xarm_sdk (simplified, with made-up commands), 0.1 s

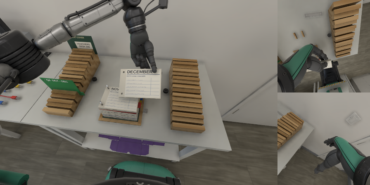R 404 -404 258, 1 1 -100, 100 0 1, 96, tips 15 -12 123, 21 106 124, 4 106 125, -13 107 122, -28 104 102. L 448 5 188, -79 -45 -41, -41 -10 90, 2, tips 14 -37 124, 24 -53 125, 7 -56 125, -10 -43 56, -22 -42 51. Base. Head 8 45. Camera 143 11 465, 59 10 -80, 14 -99 -2
right.set_servo_cartesian([404.0, -403.9, 258.2, 179.4, -0.7, 90.3])
right.set_gripper_position(850)
right.move_thumb(15.0, -12.0, 123.1)
right.move_index(21.1, 105.6, 124.2)
right.move_middle(4.0, 106.3, 125.3)
right.move_ring(-12.5, 106.7, 121.6)
right.move_little(-28.1, 104.4, 102.2)
left.set_servo_cartesian([448.4, 5.1, 187.8, 114.5, -6.2, -63.3])
left.set_gripper_position(20)
left.move_thumb(14.0, -36.8, 123.9)
left.move_index(24.1, -52.5, 125.1)
left.move_middle(6.6, -55.6, 125.2)
left.move_ring(-10.0, -42.8, 56.0)
left.move_little(-21.7, -41.5, 51.1)
base.move(0.0, 0.0, 0.0)
head.move(7.9, 45.0)

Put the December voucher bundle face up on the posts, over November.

right.set_servo_cartesian([404.0, -403.9, 257.9, 179.4, -0.7, 90.3])
right.move_thumb(14.9, -12.0, 123.1)
left.set_servo_cartesian([440.6, 33.7, 173.2, 105.8, -1.6, -63.2])
left.set_gripper_position(0)
left.move_thumb(16.3, -50.3, 119.3)
left.move_index(22.0, -47.3, 122.5)
left.move_middle(5.8, -47.2, 120.8)
left.move_ring(-10.1, -43.1, 55.8)
left.move_little(-21.2, -41.1, 51.4)
base.move(0.2, 0.2, 0.0)
head.move(8.0, 44.9)
